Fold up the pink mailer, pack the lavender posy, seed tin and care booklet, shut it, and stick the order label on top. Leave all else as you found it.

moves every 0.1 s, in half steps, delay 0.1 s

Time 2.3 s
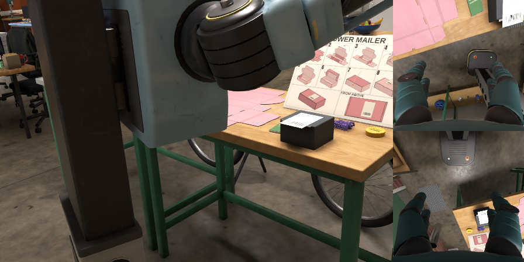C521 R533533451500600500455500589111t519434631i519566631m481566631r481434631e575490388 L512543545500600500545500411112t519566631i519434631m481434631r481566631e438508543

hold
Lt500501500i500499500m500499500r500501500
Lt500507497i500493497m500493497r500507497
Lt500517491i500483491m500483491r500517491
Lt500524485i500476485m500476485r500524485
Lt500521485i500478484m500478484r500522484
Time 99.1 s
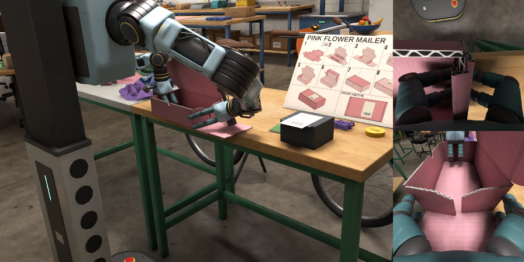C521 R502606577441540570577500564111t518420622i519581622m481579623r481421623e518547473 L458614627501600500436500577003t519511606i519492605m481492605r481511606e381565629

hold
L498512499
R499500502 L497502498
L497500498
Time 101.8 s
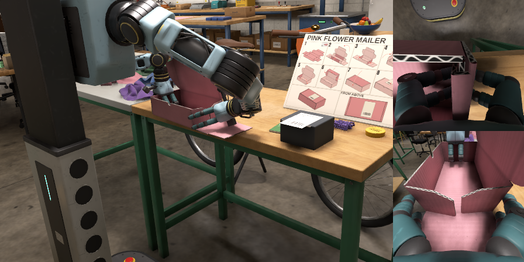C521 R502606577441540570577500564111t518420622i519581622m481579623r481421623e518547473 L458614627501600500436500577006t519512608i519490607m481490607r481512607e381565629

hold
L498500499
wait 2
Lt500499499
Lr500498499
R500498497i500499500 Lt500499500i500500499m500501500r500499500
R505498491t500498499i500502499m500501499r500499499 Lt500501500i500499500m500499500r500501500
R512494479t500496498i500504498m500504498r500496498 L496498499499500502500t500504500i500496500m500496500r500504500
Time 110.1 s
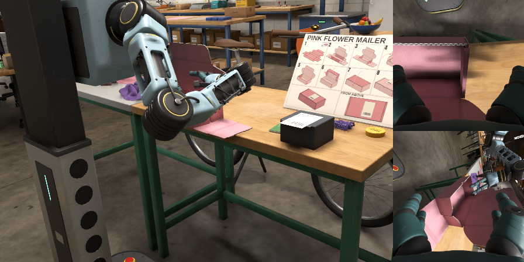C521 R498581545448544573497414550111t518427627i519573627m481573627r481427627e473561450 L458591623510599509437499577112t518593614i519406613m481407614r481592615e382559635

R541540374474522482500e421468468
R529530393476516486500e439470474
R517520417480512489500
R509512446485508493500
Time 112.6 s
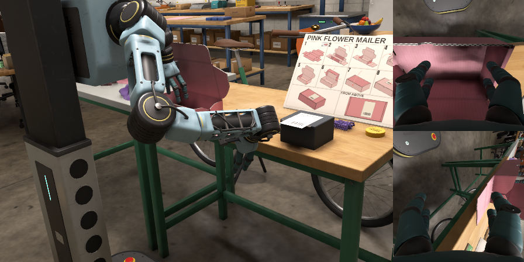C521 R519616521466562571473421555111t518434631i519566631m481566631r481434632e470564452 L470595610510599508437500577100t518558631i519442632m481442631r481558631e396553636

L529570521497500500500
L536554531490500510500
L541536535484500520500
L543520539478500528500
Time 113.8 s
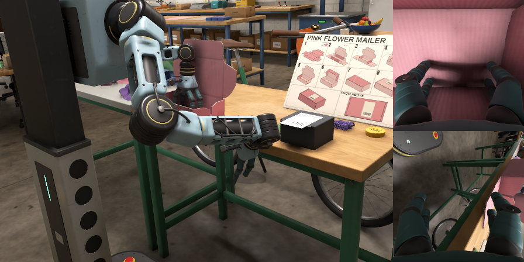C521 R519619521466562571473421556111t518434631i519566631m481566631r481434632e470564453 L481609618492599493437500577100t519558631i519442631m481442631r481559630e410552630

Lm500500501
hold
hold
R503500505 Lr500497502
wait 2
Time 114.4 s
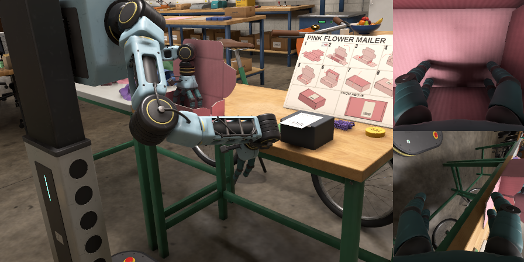C521 R519620521466562571473421556111t518434631i519566631m481566631r481434632e471564453 L481609618492599493437500577100t519558631i519442631m481442631r481559631e410552630

hold
Lr500496501
hold
hold
Lm500501500
hold
hold
Lm500501501r500495502
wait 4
Lr500494501
R503510505t500502501i500496502m500497501r500504501
R511528509500498500500t500506502i500489504m500491503r500510503
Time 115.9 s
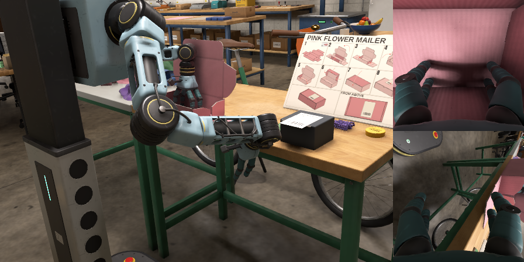C521 R519620521466562571473421556111t518434631i519566631m481566631r481434632e471565453 L481609618492599493437500577100t519558631i519442631m481442631r481559631e410552630

R513544513t500505499i500495500m500496499r500505499
R510550516t500503499m500498499
R501546521t500501499i500500498m500500498 Lr500494502
R490536528t500503500i500498499m500497499r500502499 Lm500502501
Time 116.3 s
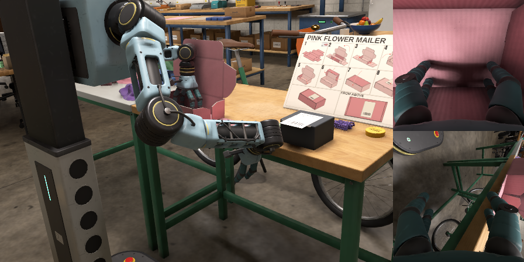C521 R521626523466561571473421555104t518439631i519560632m481561632r481440632e474567457 L481609618492599493437500577100t519558631i519442631m481441631r481559631e410552630

R481524536t500505500i500496500m500496500r500504500
R475508541i500496500m500495500r500505500
R474496543t500504500i500496500m500495500r500505500
R473488540t500504500i500496500m500495500r500505500 Lr500493502
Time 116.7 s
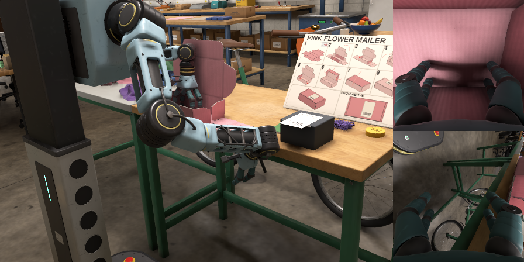C521 R518629528466562571473421555096t518444631i519556631m481556631r481444631e472569458 L481609618492599493437500577100t519558631i519442631m481441631r481559631e410552630

R477474533t500502500m500497500
R484456523t500506500i500491501m500491501r500509501
R490436515t500501500i500499500m500499500r500501500 Lm500503501
R492418514t500504501i500494501m500493501r500507501
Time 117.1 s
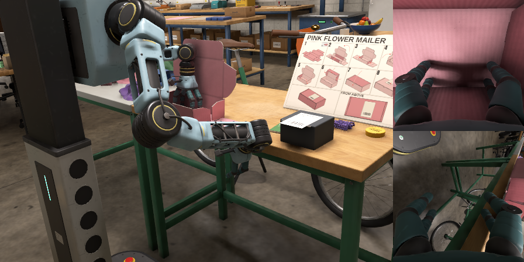C521 R515625533466562571473422556085t518449631i519550632m481550632r481450632e470568457 L481609618492599493437500577100t519558631i519442631m481441631r481559631e410552630

R489404520502498497500t500508500i500489500m500488500r500512500
R484396530505494491500t500512500i500483500m500483500r500518500
R479396542509488482500t500508500i500488500m500489500r500512500
R474400556513480474500t500511499i500485498m500487498r500514498
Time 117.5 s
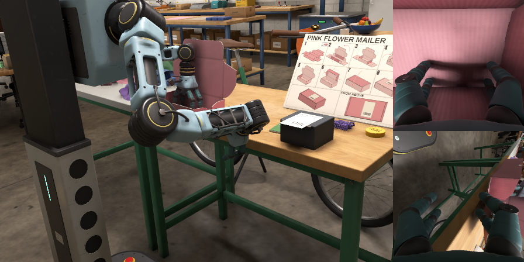C521 R513610536467562571470422554065t518458632i519539632m481536632r481462632e469565453 L481609618492599493437500577100t519558631i519442631m481441631r481559631e410552630

R472408567515472471500t500507499i500492498m500494497r500507497 Lr500492503
R473414583512460472500t500508499i500491498m500493497r500508497
R477424597509454479500t500502499i500499499m500501498r500501498
R484434610501454488500t500503499i500497499m500499498r500503498 Lm500503500r500492502
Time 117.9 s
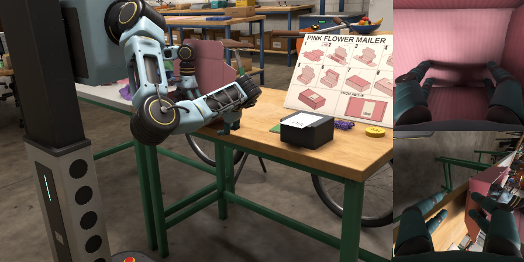C521 R508595546465563570450425543045t518467631i519528630m481526629r481472629e477565455 L481609618492599494437500577100t519558631i519442631m481442631r481559631e410552630

R487448617493466502500t500499499i500501499m500503499r500499499
R483460619484486513500t500501499i500498498m500499498r500502498
R479474613477504520500t500499499i500501499m500503499r500498499 Lm500504501r500491502
R477488604473520525500t500501499i500498499m500500499r500502498
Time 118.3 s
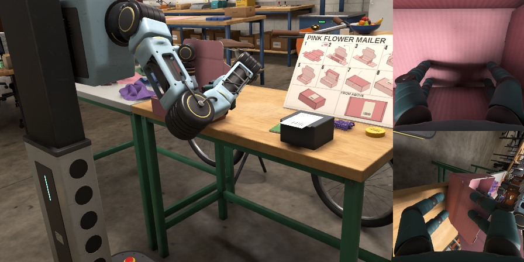C521 R505587564453565560444426536043t518467629i519527629m481525627r481473628e496567468 L481609618492599494437499577100t519558631i519442631m481442630r481559631e410552630

R477498587472522519500t500499499i500502499m500504499r500498499
R478504564477518507500t500501499i500499499m500500499r500502499
R481508544476510489500t500502499i500499499m500499499r500502499
R480512532473504473500t500502498i500500499m500498498r500502498 Lm500504502r500490502
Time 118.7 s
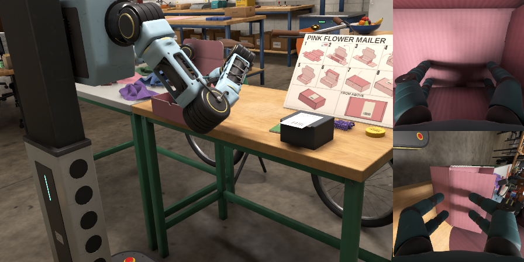C521 R502586577453569555454428552040t518468628i519524627m481527626r481473626e501568479 L481609618492599494437499577100t519558631i519442631m481442630r481559631e410552630

R482514526467502464500t500499499i500504500m500501499r500499499
R485516522464502459500t500500499i500502500m500499499r500500499
R490512515470502464500t500501498i500501499m500499498r500501498
R495508509481502475500
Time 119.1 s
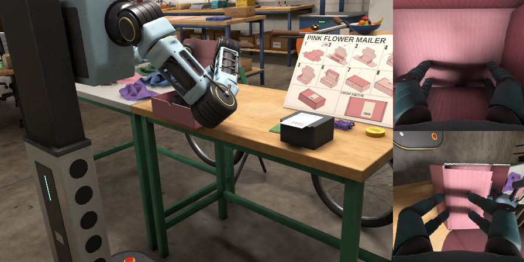C521 R499589580468585542443448564039t518469627i519524626m481526625r481474625e507567487 L481609618492599494437500577100t519558631i519442631m481441631r481558631e410552630

Ri500501499 Lm500505502
Rt500500499i500500498m500500498r500500498
Rt500500499
Rt500500499
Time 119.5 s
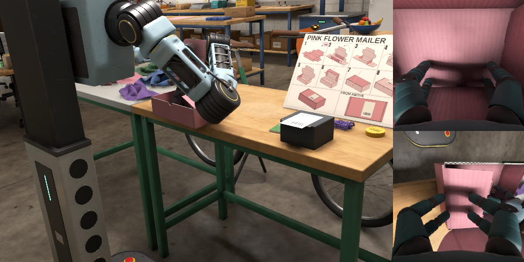C521 R499589581476590537440456567038t518470625i519525624m481525622r481476623e508567489 L481609618492599494437500577100t519558631i519442631m481441631r481558631e410552630

Rt500500499i500500499m500500499r500500499 Lm500506502
Rt500500499i500500499m500500499r500500499
Rt500500499i500500499m500500499r500500499
Rt500500499i500500499m500500499r500500499
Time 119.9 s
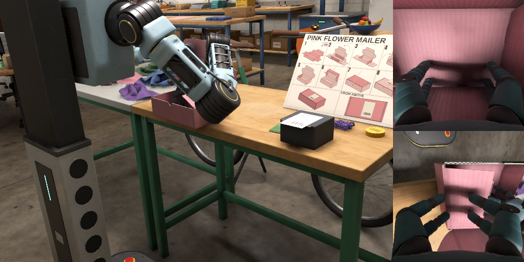C521 R499590581476590537440456567038t518470624i519525622m481525621r481476621e508567489 L481609618492599493437500577100t519558631i519442631m481441631r481558631e410552630

Rt500500498m500500498r500500498 Lm500506501
Ri500500499 Lr500490502
Rr500500498 Lm500507501
Rt500501498i500499498m500500498r500500498
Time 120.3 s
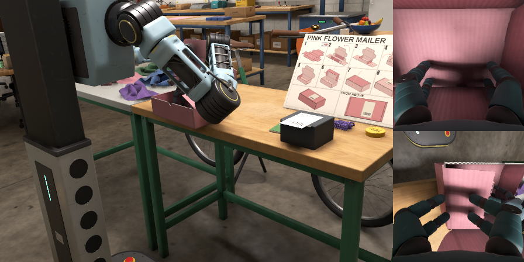C521 R499590581476590537440456567038t518470622i519525621m481524619r481476620e508567489 L481609618492599494437500577100t519558631i519442631m481441631r481558631e410552630

Ri500499498r500500498
Rt500501498i500499498m500499498r500500498
Rt500500498i500499497m500499498r500501498
Rt500501497i500499497m500498497r500501497
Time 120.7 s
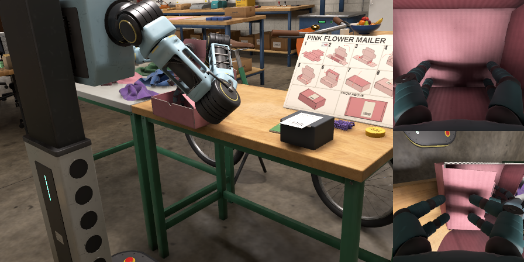C521 R499590581476590537440456567036t519472620i519524619m481524618r481476618e508567489 L481609618492599494437500577100t519558631i519442631m481441631r481558631e410552630

Ri500499497
Rt500495498i500510499m500511500r500490500 Lm500508502r500489502
R498506503494502495500t500493500i500513501m500512502r500489502
R493516509484502482500t500494500i500515501r500490502
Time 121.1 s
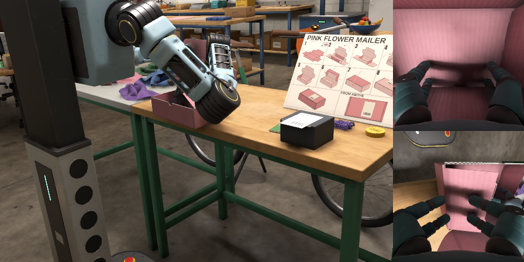C521 R499590580476590537440456567040t519470617i519526616m481527616r481473616e508567489 L481609618492599494437500577100t519558631i519442631m481441631r481559631e410552630

R489526514475504470500t500496501i500514502m500507502r500493502
R489534514470504464500t500498501i500512502
R491538511470504466500t501500500i500509501m500501500r500499500
R495542506474504472500t500501499 Lr500488503
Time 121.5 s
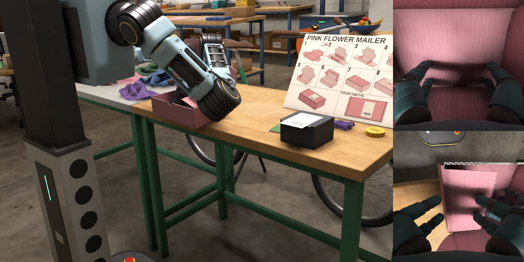C521 R498594582490596525436474572055t519465618i519536618m481535618r481465618e509567498 L481609618492599493437500577100t519558631i519442631m481441631r481559631e410552630

R497546500476504479500t500503499i500501500m500499500r500501500 Lm500508503
R497548498477502487500t500506499i500491498m500491498r500509498
R498548493477502494500t500510497i500483495m500484495r500515495 Lm500509503
R499548492477500500500t500513495i500476491m500478491r500521491
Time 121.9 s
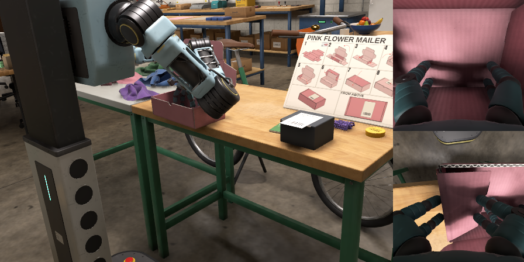C521 R498601582501599512435491576049t519469617i519534618m481531617r481468617e508568503 L481609618492599493437500577100t519558631i519442631m481441631r481558631e410552630

R500544490480500502500t500510496i500483493m500486494r500516494 Lm500509502
R498540493485500503500t500509494i500489493m500490493r500515492
R497534495489500501500t500510490i500492490m500492490r500515487
R498530496t500513490i500490491m500489490r500518486 Lr500487503
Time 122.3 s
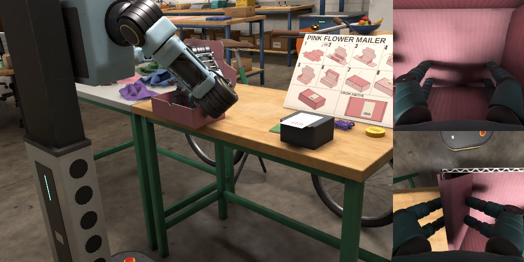C521 R499607579501600502436499577021t519479611i519516610m481515609r481479612e507568505 L481609618492599493437500577100t519558631i519442631m481442631r481559631e409552630

R498528496t500508497i500494497m500494497r500511495
R501526496t500498504i500501504m500500504r500499504
R502526494t500499501i500501502m500501503r500500501
R503526492t500502499i500497500m500498501r500504498
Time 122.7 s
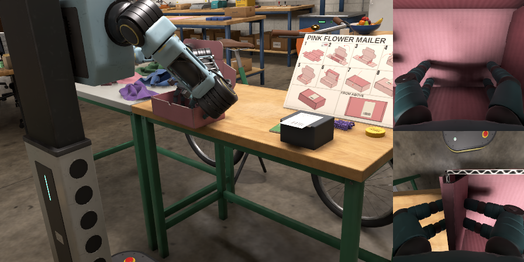C521 R499609578501600500436500577017t519481609i519515607m481514606r481481609e507568504 L481609618492600494437500578100t519558631i519442631m481443631r481558631e410552630

R506514492t500507495i500491495m500492496r500511493
R506510492t500509493i500486490m500487491r500515489
Rt500509494i500486490m500486491r500515489 Lm500508501
Ri500487492r500513491 Lr500491502
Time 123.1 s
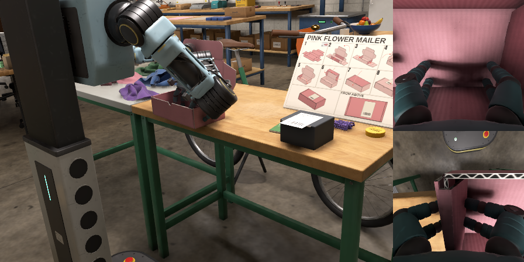C521 R499611578501600500436501577011t519485607i519512605m481511605r481485607e507568503 L481609618492599494437500578100t519558631i519442631m481441631r481556631e410552630

Rt500505497i500493497m500493497r500509494
Rt500506497i500492498m500493498r500510495
hold
R500502500m500492497 Lr500491502
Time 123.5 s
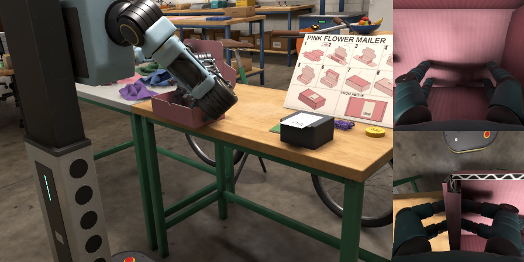C521 R500612577501600500436501577004t519488606i519508604m481508604r481488605e507568503 L481609618492599494437499578100t519558631i519442631m481442631r481557631e410552630

R500504500t500505497i500493496m500493496
R500514500t500503498i500495497m500495497r500507496
R500524500t500502499i500497499m500497499r500505498
R500530500t500501500i500499500m500498500r500504499
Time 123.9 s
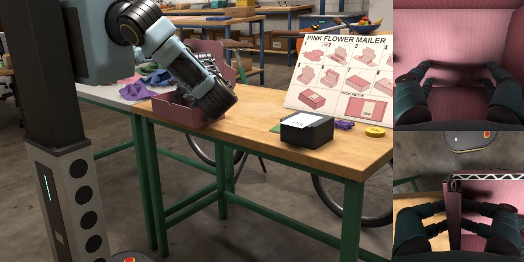C521 R500612577501600500436501577004t519488606i519508604m481508604r481488606e507568503 L481609618492599494437500578100t519558631i519442631m481442631r481557631e410552630

R500532500m500499501 Lm500507502r500492502
Rt500501500i500499501m500500501r500503499
Rt500501500
R500518500t499500500i500500501m500500501r500502500
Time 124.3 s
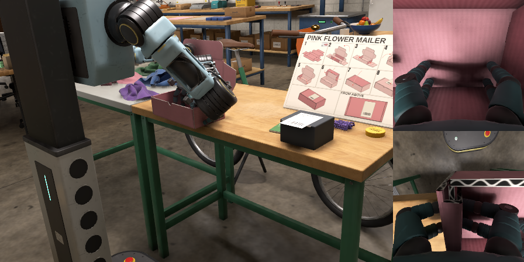C521 R500614577501600500436501577005t519487607i519509605m481509605r481487606e507569502 L481609618492600494437500578100t519558631i519442631m481442631r481557631e410552630

R500522500 Lm500507502
R500524500
R500524500
R500524500t501500500 Lr500493502
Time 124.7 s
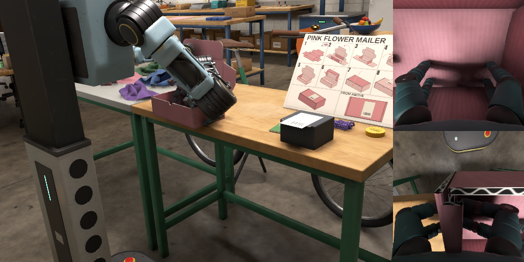C521 R500614577501600500436501577006t518487607i519509606m481509606r481487607e507569502 L481609618492600494437500578100t519558631i519442631m481442631r481557631e410552630

hold
R500524500
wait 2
R500512500t500501499i500498499 L496496499t500502500i500498500m500504503r500496502
R500502497t500504498i500495497m500495497r500507496 L492478494500498500500
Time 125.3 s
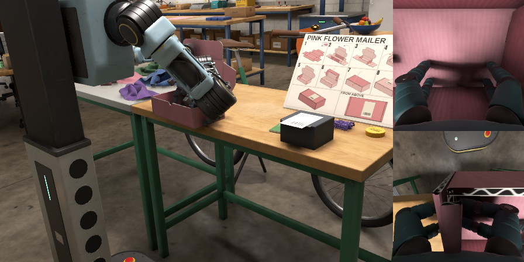C521 R500615577501600500436501577007t519486607i519509606m481509606r481487607e507569502 L481609618492600494437500578100t519558631i519442631m481442631r481557631e410552630

R500498497t500505497i500492495m500493495r500509494 L484468472514498483500m500503502r500497502
R500496500502498501500m500493495 L479462453529496464500m500500501r500501500
R510496510502494501500t500506497i500491495m500492495r500510494 L484470459529494464500m500496498r500505499
R520496523502490501500 L498482483519490476500m500495498r500505498
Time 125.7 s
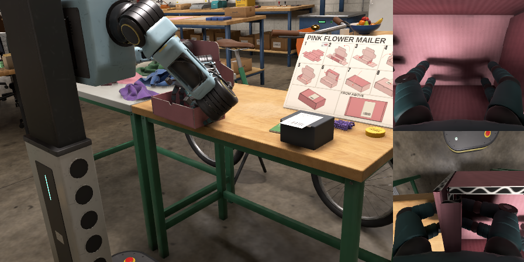C521 R500614577501600500436501577004t519487607i519508606m481508606r481488607e507569502 L479605614502600503436499577104t519560631i519440631m481444633r481555633e403554633

R530498536500488500500i500492494 L511492511506488489500m500496498r500504498
R536500544500486500500t500506496m500492494r500510493 L519500525501486498500
R538500545500486500500 L521500532500486500500
R533498542502486501500 L519500531500486500500r500501500
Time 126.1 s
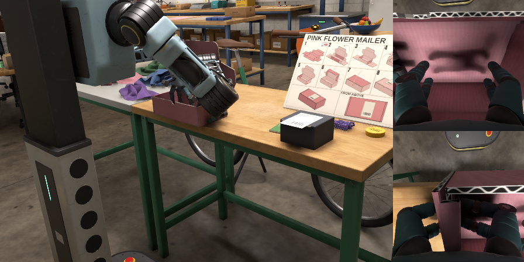C521 R505614583501600499431501572004t519488608i519508607m481508607r481488607e508567508 L481603616509599508431500572104t519560631i519440631m481440631r481559631e404554633

R523498529 L514500521
hold
hold
hold
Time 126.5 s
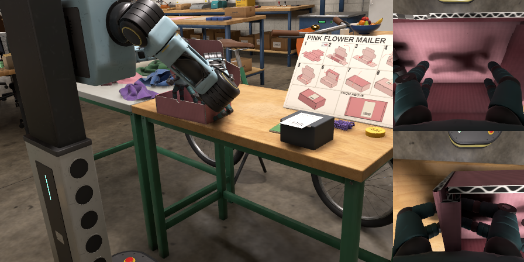C521 R509614588500600500427500569004t519488607i519508607m481508607r481488607e509566512 L483603619508599509427500569104t519560631i519440631m481440631r481560631e405553632

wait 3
R497500498
R498500496
hold
hold
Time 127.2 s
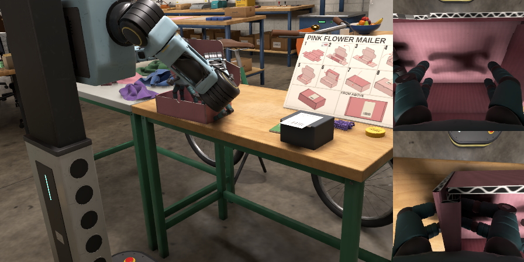C521 R509614587500600500427500569004t519488607i519508607m481508607r481488607e509566511 L484603619508599509427500569104t519560631i519440631m481440631r481560631e405553632

hold
B501499500
B507495498
R498500499 B518486495
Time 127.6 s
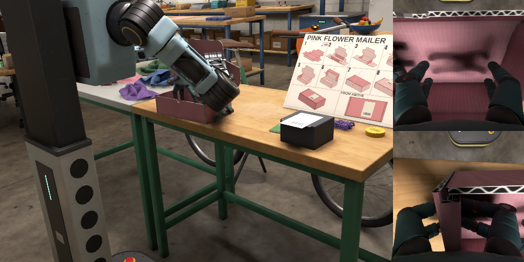C521 R510614587500600500427501569004t519488607i519508607m481508607r481488607e510566511 L484603619509599509427500569104t519560631i519440631m481440631r481560631e406553633

L503500500 B531477491
B540470488
B545466487
B544466487
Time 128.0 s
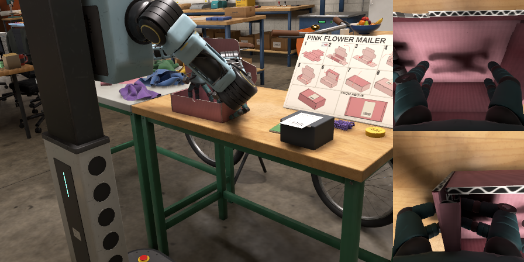C521 R531614587500600500429500571004t519488607i519508607m481508607r481488607e528566511 L506603620509599508430500571104t519560631i519440631m481440631r481560631e428553636

B539470489
B529478491
B517488495
hold
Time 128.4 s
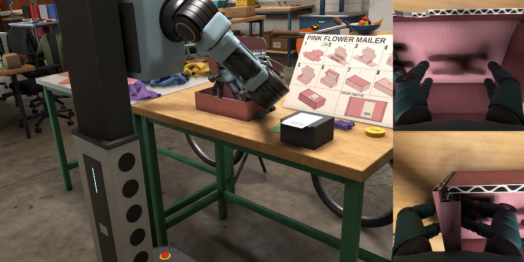C521 R549614586500600500431500573004t519488607i519508607m481508607r481488607e544566510 L525603619508599508431500573104t519560631i519440631m481440631r481560631e446553638

hold
hold
hold
hold
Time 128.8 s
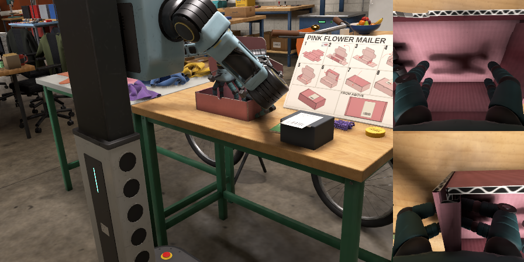C521 R547614587500600500431500573004t519488607i519508607m481508607r481488607e543566511 L524603620509599508431500573104t519560631i519440631m481440631r481560631e446553638

hold
hold
hold
R498498499500500500500t500504497i500494495m500494495r500507495
